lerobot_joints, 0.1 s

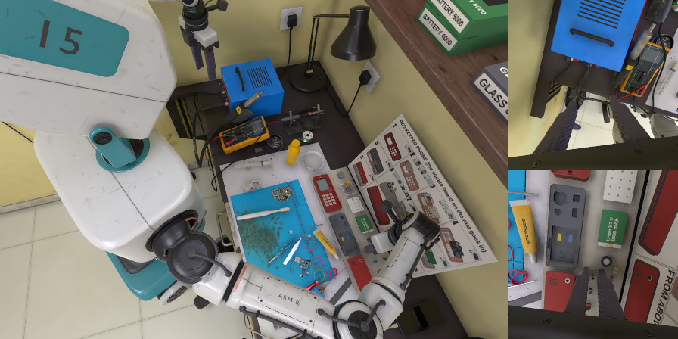R joints 84 67 -96 72 92 -80 -59, 478 -506 29, -3 1 -100, 90 -43 -3, 15. L joints 126 53 -109 106 113 -94 50, 423 259 250, 0 0 -100, 0 -100 0, 60. Torso joints 302. Base. Camera 82 -364 898, 31 33 -89, 75 -66 2
{"right_j1.pos": 84.2, "right_j2.pos": 66.5, "right_j3.pos": -96.2, "right_j4.pos": 71.9, "right_j5.pos": 92.3, "right_j6.pos": -79.7, "right_j7.pos": -59.1, "right_grip.pos": 12, "left_j1.pos": 126.1, "left_j2.pos": 52.7, "left_j3.pos": -109.3, "left_j4.pos": 105.8, "left_j5.pos": 113.1, "left_j6.pos": -94.1, "left_j7.pos": 50.1, "left_grip.pos": 47, "t1.pos": 302.4, "forward.pos": 0.0, "left.pos": 0.0, "turn_left.pos": 0.0}

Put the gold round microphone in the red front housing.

{"right_j1.pos": 84.1, "right_j2.pos": 66.5, "right_j3.pos": -96.2, "right_j4.pos": 71.9, "right_j5.pos": 92.3, "right_j6.pos": -79.8, "right_j7.pos": -59.2, "right_grip.pos": 5, "left_j1.pos": 126.1, "left_j2.pos": 52.7, "left_j3.pos": -109.3, "left_j4.pos": 105.7, "left_j5.pos": 113.1, "left_j6.pos": -94.1, "left_j7.pos": 50.1, "left_grip.pos": 47, "t1.pos": 302.4, "forward.pos": -0.3, "left.pos": 0.0, "turn_left.pos": 0.0}
